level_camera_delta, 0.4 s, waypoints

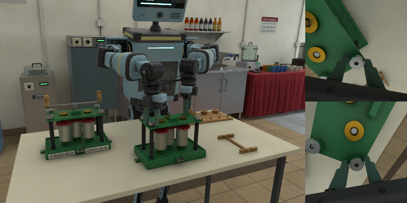R 1 346 937, 0 100 0, 87 0 -50, 35. L 168 345 1105, 0 100 0, 40 0 92, 37. Base. Camera 540, 0 27 96, 100 -1 0

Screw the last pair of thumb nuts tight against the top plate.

R500500500500502500465 L500501500500502500463
